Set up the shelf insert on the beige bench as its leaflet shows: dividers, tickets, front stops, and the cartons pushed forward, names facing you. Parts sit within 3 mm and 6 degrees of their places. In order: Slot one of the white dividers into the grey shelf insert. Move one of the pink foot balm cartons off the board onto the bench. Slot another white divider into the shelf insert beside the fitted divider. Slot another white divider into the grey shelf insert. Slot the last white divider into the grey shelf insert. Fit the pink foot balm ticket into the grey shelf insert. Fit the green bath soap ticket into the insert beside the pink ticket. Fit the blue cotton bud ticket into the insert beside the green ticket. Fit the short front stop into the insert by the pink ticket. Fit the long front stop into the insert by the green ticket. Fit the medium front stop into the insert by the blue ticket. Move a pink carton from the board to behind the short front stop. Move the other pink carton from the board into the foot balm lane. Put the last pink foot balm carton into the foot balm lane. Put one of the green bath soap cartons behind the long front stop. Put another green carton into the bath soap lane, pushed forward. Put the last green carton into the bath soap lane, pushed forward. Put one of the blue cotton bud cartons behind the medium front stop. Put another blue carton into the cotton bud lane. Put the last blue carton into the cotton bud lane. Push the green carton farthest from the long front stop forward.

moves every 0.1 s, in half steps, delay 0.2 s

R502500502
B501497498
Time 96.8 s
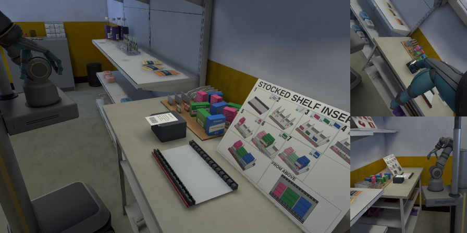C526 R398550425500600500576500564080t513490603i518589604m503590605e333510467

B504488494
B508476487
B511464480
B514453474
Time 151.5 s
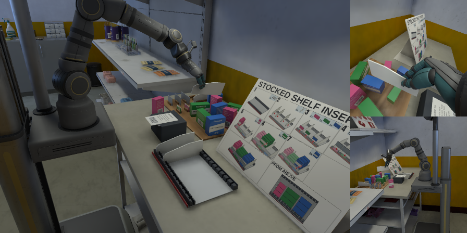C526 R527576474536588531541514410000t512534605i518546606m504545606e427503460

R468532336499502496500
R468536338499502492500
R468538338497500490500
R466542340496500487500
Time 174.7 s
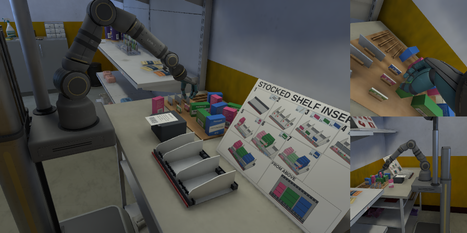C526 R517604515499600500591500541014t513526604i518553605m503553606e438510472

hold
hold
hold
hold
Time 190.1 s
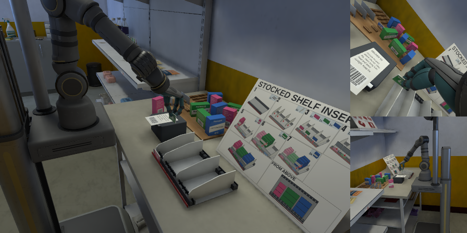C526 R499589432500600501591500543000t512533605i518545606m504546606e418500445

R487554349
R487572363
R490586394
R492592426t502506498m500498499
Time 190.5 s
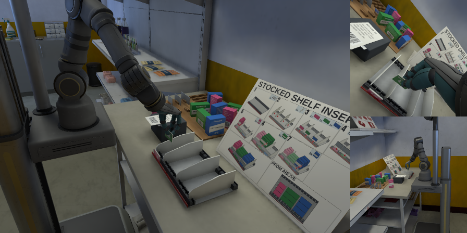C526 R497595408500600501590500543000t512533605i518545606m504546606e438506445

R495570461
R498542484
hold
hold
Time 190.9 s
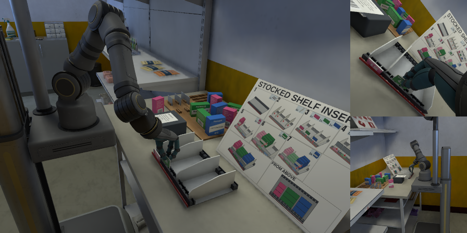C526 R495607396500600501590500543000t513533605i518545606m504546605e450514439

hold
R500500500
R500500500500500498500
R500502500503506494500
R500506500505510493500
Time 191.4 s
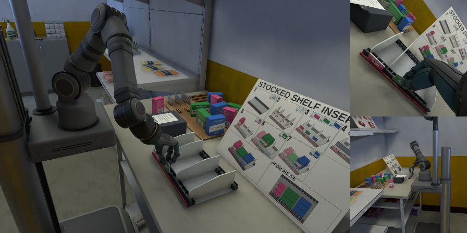C526 R495609395500600500591500542000t513533605i518545606m504546605e450514439

R500510500505512493500
R500514500
R502514502
R506510503
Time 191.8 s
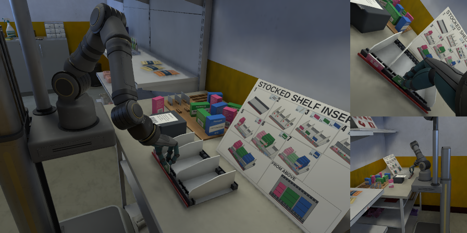C526 R495610395504600502592496538000t513533605i518545606m504546605e450514438

R507508505
R506510503
R502512500
R500514500
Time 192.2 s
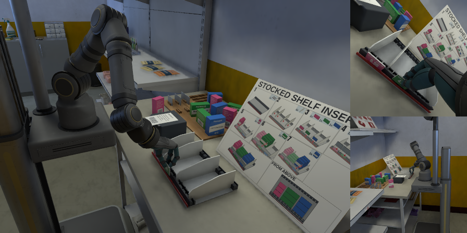C526 R496611396504600503593495537000t513533605i518545606m504546605e451515437

R500514500
R500512500
hold
hold
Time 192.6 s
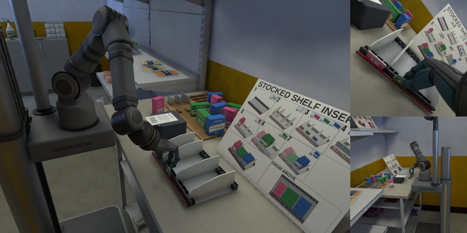C526 R496614396504600503593495537000t513533605i518545606m504546605e452516437

hold
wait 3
R500500502
hold
hold
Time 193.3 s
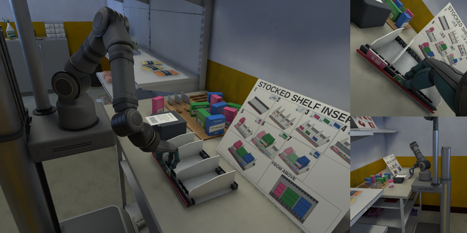C526 R496614396504600503593495537000t513533605i518545606m504546605e452516437

hold
Rt500505498i500496499
Rt500502499i500499499m500499499
R502500502t500499500i500501500m500501500
hold
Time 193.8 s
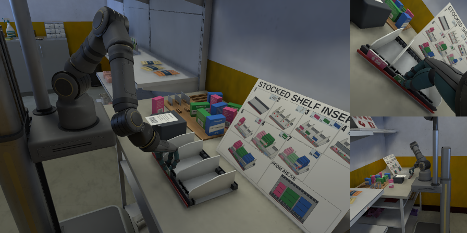C526 R496614396504600503593495537000t513533605i518545606m504546605e452516437

Rt500499500i500504501m500503500
R502500500t501498500i500504500m500503500
Rt501496500i500508500m500505500
Rt501494499i500513499m500505500
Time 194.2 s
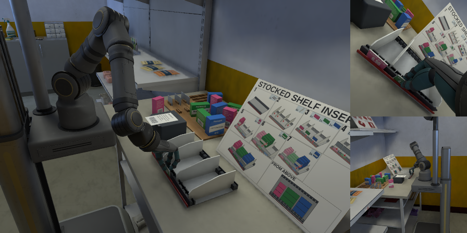C526 R496614396504600503593495537003t512530605i517545606m504548605e452516437

Rt500496499i500511500m500503500
Ri500504499
hold
R502488500
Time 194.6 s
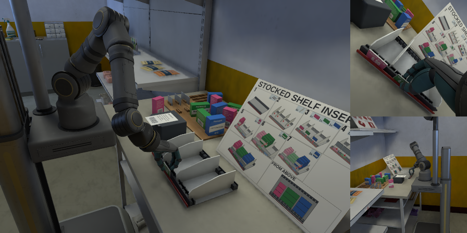C526 R496614396504600503593495537016t513526604i517556606m504552605e452516437

R502472502
R505452519i500499500
R510440544
R521436582500498500500
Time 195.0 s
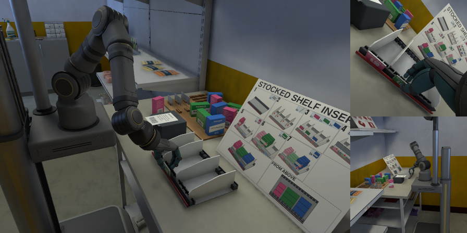C526 R496611396504600503593495537014t513526604i517553605m504552605e450514438

R530440617500498502500
R537448644
R539456659500498502500
R540462665500498502500
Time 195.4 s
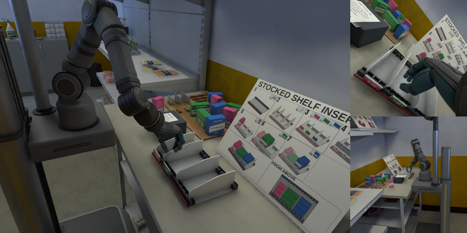C526 R500602411504600502592496538014t513526604i517553605m504552605e439506445

R539468667500496502500
R541474667
R541478669
R543482670500498500500
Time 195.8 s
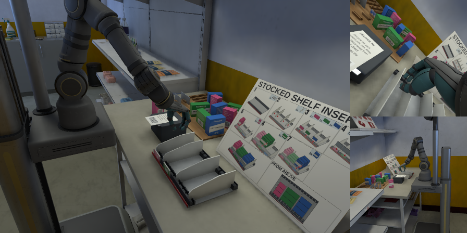C526 R506597436502600502592497539014t513526604i517553605m504552605e427502449

R543484670500498500500
R543488670500496500500
R543492672e521512564
R543496672500498502500e528520577
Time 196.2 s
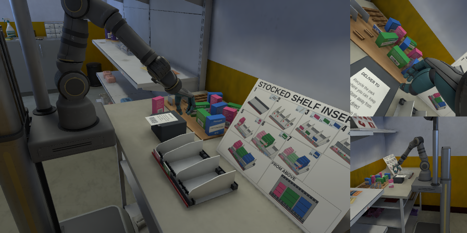C526 R513594462502600501592498540014t513526604i517553605m504552605e426502454

R543500672500498502500e528528591
R543506672
R541512669500498500500
R539522667500498500500
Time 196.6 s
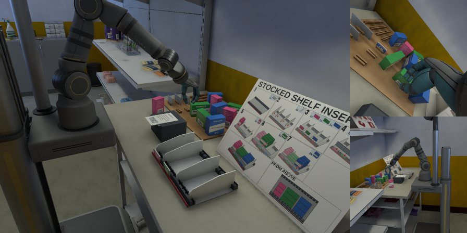C526 R519594488501600500591499541014t513526604i517553605m504552605e431506467

R539534659
R534552636500498500500
R526568607
R517560567
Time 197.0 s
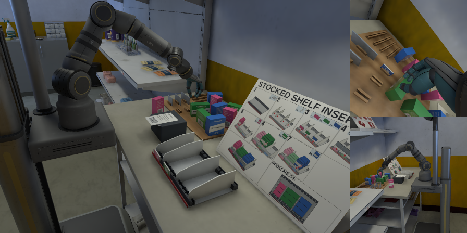C526 R525598513500600500591500542014t513526604i517553605m504552605e435515483

hold
hold
hold
R502502498
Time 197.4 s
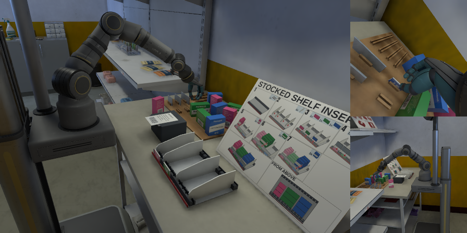C526 R527606522500600500590500543014t513526604i517553605m504552605e439522488

hold
hold
R503512496
R503526494
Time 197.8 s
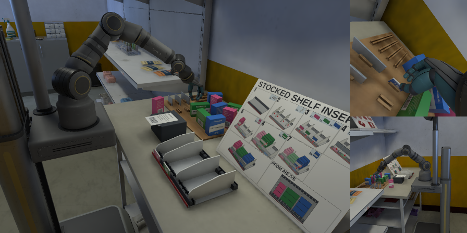C526 R527606522500600500590500543014t513526604i517553605m504552605e439522488

R503538494
R503542494i500498500m500499500
R501534496t500503500i500495500m500495500
R500524498
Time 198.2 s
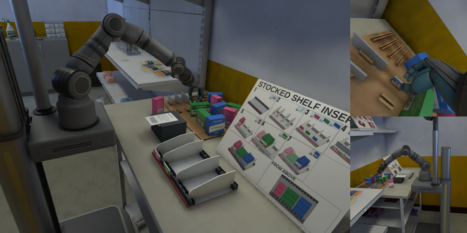C526 R528611522500600500590500543014t513526604i517552605m504552605e441523488

Rt500503500i500495500m500495500
Rt500503501i500494500m500495500
Rt500503500m500495500
Rt500504500i500495500m500495500
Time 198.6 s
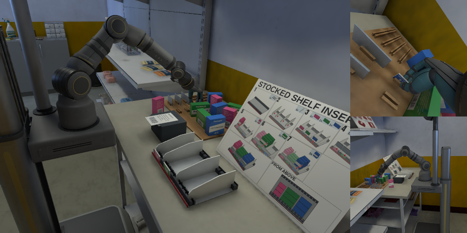C526 R528614521500600500590500543005t513529604i517547606m504547605e443524488

Rt500505500i500498500m500500499
Ri500499499m500501499
Rt500502499i500496498m500498499
Rt500503498i500494498m500496499
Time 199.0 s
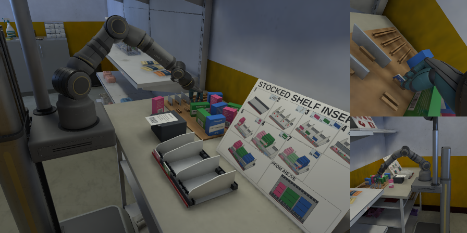C526 R528614521500600500590500543001t513532605i518545606m504546605e443524488

R500498498
R498492498t500504498
R498486498i500497499
R498476498
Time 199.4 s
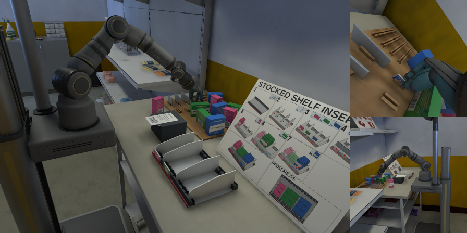C526 R528614521500600500590500543000t513531604i518543606m504544605e443524488

R498466500
R499444494e476482501
R498422484e469472494
R496398459e461454474
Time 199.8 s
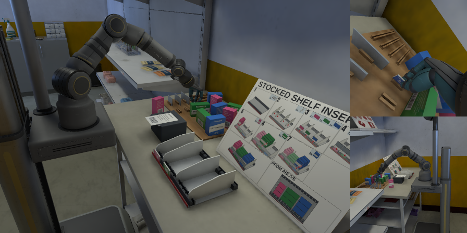C526 R528609521500600500590500543000t513530604i518542605m504543605e441522488

R491386430e458440454
R486388397e457432433
R481398374e457432419
R478414356e460438410
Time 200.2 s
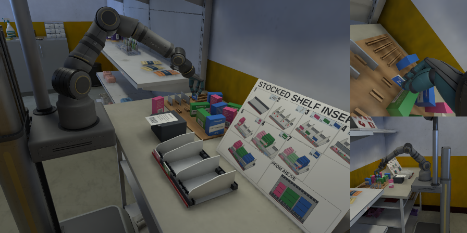C526 R526591511501600500590499543000t513530604i518541605m504543605e434514482

R477428345
R476442337
R477454333
R475464331
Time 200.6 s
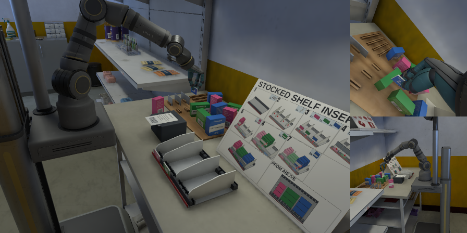C526 R523581491501600500590499543000t513530604i518541605m504543605e428505468

R475472329
R475480329t502506499m500499500
R475488329
R475494329
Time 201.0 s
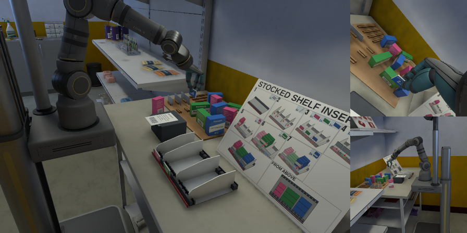C526 R519576461501600500590499543000t513530604i518542605m504543605e424501455

R473500329
R473506329
R475512329
R477520331e579526501
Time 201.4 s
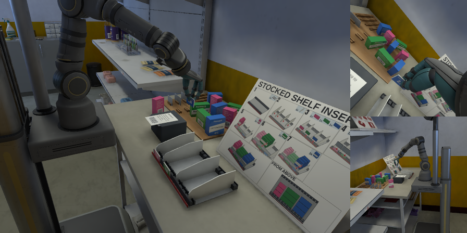C526 R515575438501600500590499543000t513530605i518542605m503544606e425501451

R477528331
R477538333
R476546335
R476560339
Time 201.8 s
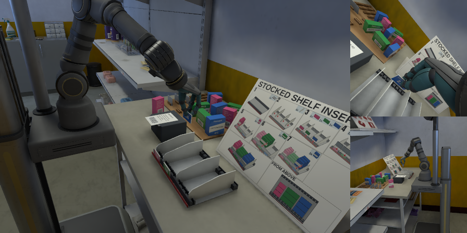C526 R511579412500600500590500543000t513530605i518542605m503544606e437505450

R475572345
R477590360500500500500
R481604376
R485612407e555580423
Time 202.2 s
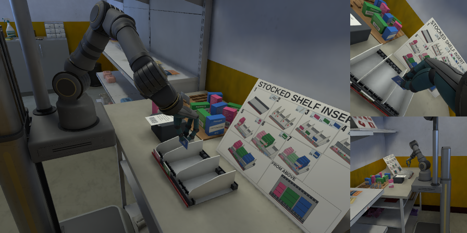C526 R508589388500600500590500543000t513530605i518542605m503544606e451515439

R491612436
R495586465498500500500
R498552486
R499522496
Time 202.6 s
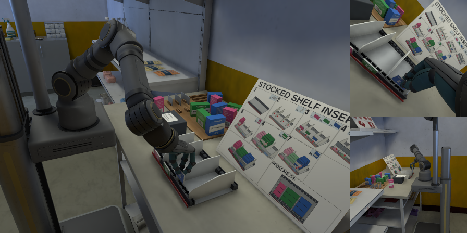C526 R506606376500600501590500543000t513530605i518542605m503544606e459527428

hold
hold
hold
hold
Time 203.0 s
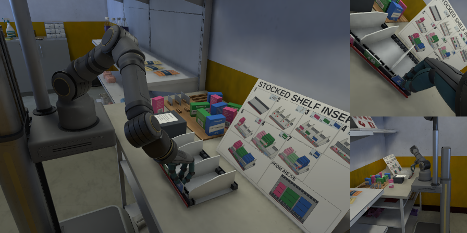C526 R506609375500600500590500543000t513530605i518542605m503544606e459528427

R502502502497506495500
R499506504491510491500
R499510506491512489500
R499514506493508493500
R501514504
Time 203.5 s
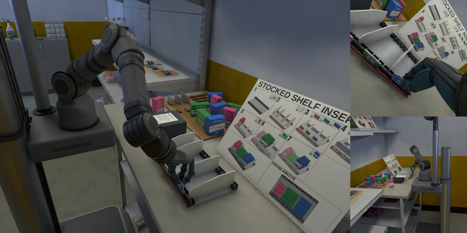C526 R506609375504600497592498540000t513530605i518542605m503544606e459526428

R504512503
R506510503
R506510503
R504512501
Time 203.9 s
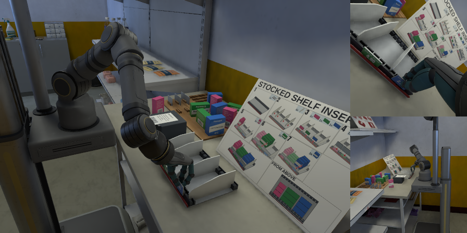C526 R506611376505600496592497538000t513530605i518542605m503544606e459526429

R502514500
R500514500
R500512500
hold
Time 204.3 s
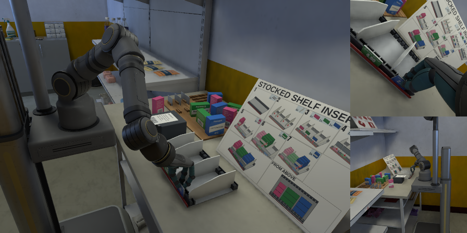C526 R506614376505600496592497538000t513530605i518542605m503544606e459527428

Rt500506498i499498499
hold
hold
Rt500504499i500499500
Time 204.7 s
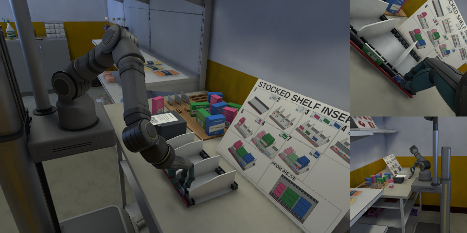C526 R506614376505600496592497538000t513530605i518542605m504543606e460528428

Rt500501500i501500500m500499500
Rt501500500i500501500m500501500
Rt500499500i500502501m500502500
Rt500498500i500503501m500503500
R502500502t500498500i500504501m500504500
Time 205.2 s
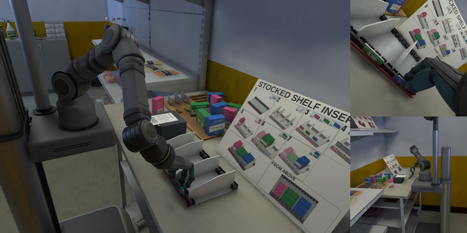C526 R506614376505600496592497538001t513529605i518542605m503544605e460528428

Rt500494499i500510500m500508500
Rt500495500i500515500
Rt500498500i500512499
Rt500501500i500505499
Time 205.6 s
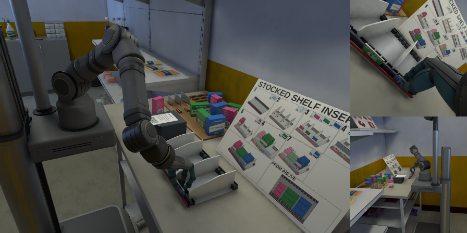C526 R506615376505600496592497538013t513524604i518549606m503551605e460528428

R500496500i500499500
R500484500t500502500i500497500
R499466506
R499446524
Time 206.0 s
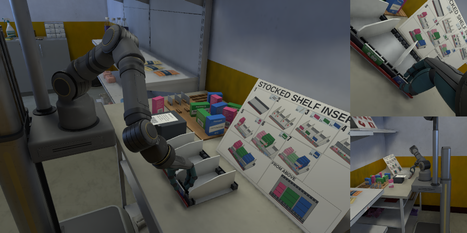C526 R506614376505600496592497538016t513525604i518554605m503553605e460527428

R497432550
R496430590
R495438626502498500500e442422587
R491450652502498502500
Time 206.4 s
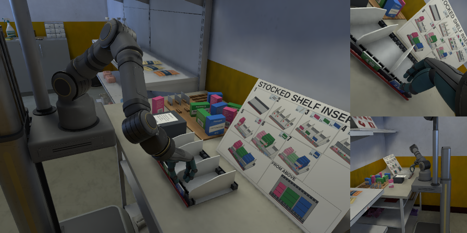C526 R506607380505600495592497538014t513526605i518553605m503553605e455520434

R489462666
R488472672504498503500
R488478676504498503500
R488484676
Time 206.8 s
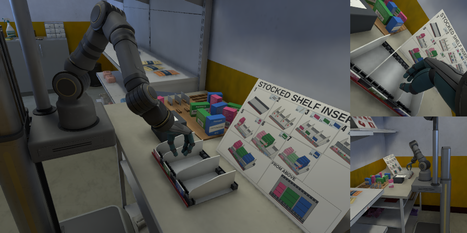C526 R505599402505600495592497538014t513526605i518553605m503553605e442508447

R490488676
R490492674502496502500
R490494674
R490494674502496502500
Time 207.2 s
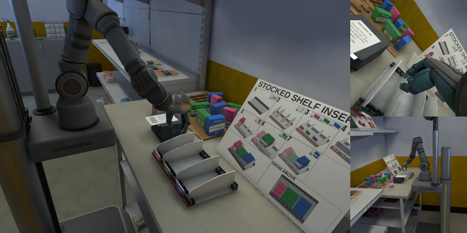C526 R503596429504600497592498539014t513526605i518553605m503553605e424501449

R490496674
R490496674504498503500
R490500674
R488500674
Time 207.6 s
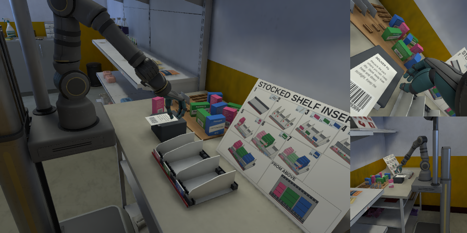C526 R501596456503600497591499541014t513526605i518553605m503553605e417500447

R488502672
R488502672504498501500
R490504674
R490508676
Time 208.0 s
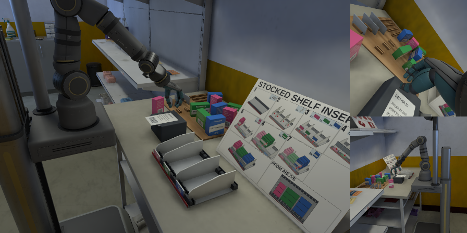C526 R500596486501600497591500541014t513526605i518553605m503553605e419500453

R488512676504500501500
R488514672
R489518666504500501500
R490524648502498500500
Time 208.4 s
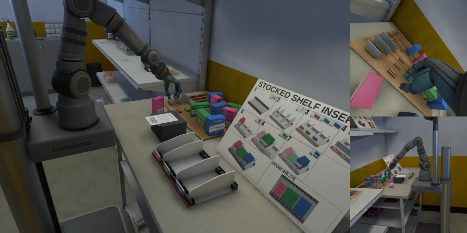C526 R498598509501600499591500542014t513526605i518553605m503553605e422503467

R491530624
R494526584
hold
R500506516502500500500
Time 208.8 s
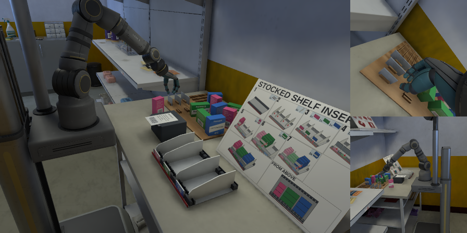C526 R496602534500600499590500543014t513526605i518553605m503553605e422510482

hold
hold
hold
hold
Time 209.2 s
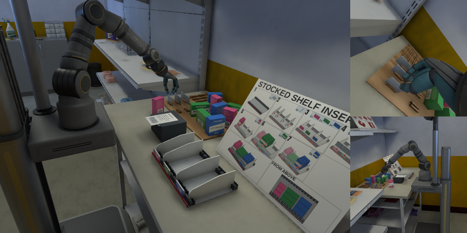C526 R496603536500600500590500543014t513526605i518553605m503553605e423511483

hold
R503498496
hold
hold
R502498498
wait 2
R500514498
R498528498
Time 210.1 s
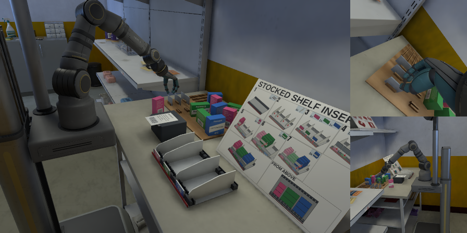C526 R496602536500600500590500543014t513526605i518553605m503553605e423510483

R498540498
R498540498t500503500i500497500m500497500
R500530498t500505500i500495500m500495500
R500522498t500505500i500495500m500495500
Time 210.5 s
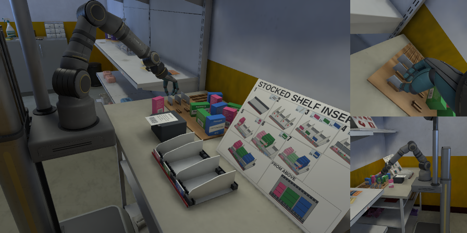C526 R496607536500600500590500543013t513526605i518552605m503552605e423512485

R502510498502500500500t500505500i500494500m500494500
Rt500505500i500494500m500494500
Rt500505500i500494500m500494500
Rt500502499i500498499m500499499
